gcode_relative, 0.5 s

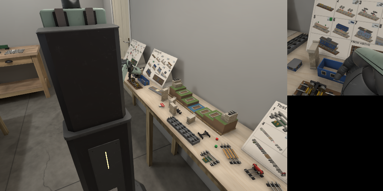R 674 -481 75, 51 0 -86, 0 -100 0, 39, tips 19 16 149, 19 96 150, 8 52 89, -13 48 80. Base. Camera -677 52 692, 79 -37 -50, -43 -90 -1

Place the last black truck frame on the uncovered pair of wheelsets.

G91 G1 X-31.9 Y-3.7 Z12.2 A0.0 B2.3 C-0.3 S40.3
M100 (thumb) 0.1 -0.4 -1.0
M100 (index) 0.0 1.7 0.0
